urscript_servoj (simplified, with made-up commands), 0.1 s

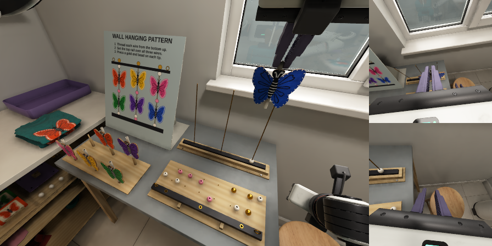R joints 91 54 -117 128 -145 80 111, 474 -281 766, 57 -25 -78, -40 -91 0, 28. L joints 132 2 -90 80 -91 83 71, 520 -86 1164, 69 -11 -72, -16 -99 0, 8. Torso joints 265. Base. Camera 154 23 1248, 77 21 -60, 26 -96 0
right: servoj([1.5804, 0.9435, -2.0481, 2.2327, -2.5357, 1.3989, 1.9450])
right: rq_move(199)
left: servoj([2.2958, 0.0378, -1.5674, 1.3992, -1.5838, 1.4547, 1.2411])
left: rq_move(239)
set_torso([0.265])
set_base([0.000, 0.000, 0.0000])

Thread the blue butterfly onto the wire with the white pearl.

right: servoj([1.5789, 0.9433, -2.0488, 2.2318, -2.5372, 1.3980, 1.9457])
left: servoj([2.2222, 0.0277, -1.4807, 1.3883, -1.6726, 1.5249, 1.2329])
left: rq_move(255)
set_base([0.000, 0.000, 0.0002])
